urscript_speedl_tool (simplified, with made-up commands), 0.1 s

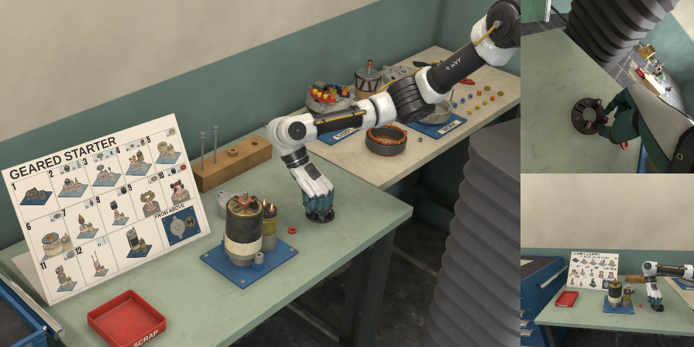R 192 1081 1459, 0 100 0, 80 0 -60, 10, tips 15 29 125, 15 65 126, 7 44 74, -10 40 66, -21 39 60. Base. Camera 1107, 3 56 83, 100 -5 0

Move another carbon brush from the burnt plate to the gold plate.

speedl(in_tool([0.000, 0.000, 0.000, 0.00, 0.00, 0.00]), a=5)
rq_move(242)
set_thumb([0.000, 0.062, 0.000])
set_index([0.012, -0.070, 0.000])
set_middle([0.000, 0.000, 0.000])
set_ring([0.000, 0.000, 0.000])
set_little([0.000, 0.000, 0.000])
set_base([0.000, 0.000, 0.00])
